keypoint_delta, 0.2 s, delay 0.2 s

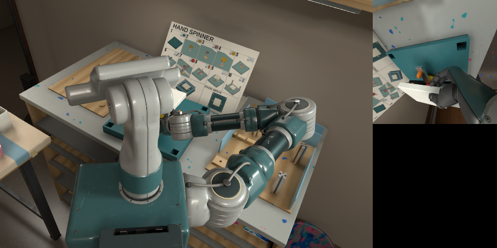R 2 724 827, -23 2 97, -9 100 -5, 12, tips 14 32 124, 25 59 124, 6 61 125, -10 43 56, -22 42 51. Base. Camera 1708, 6 68 73, 100 -9 0

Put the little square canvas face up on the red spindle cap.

R501506499497512499499488500t505528489i498488495m499487494r500500500l501500500 B500500500
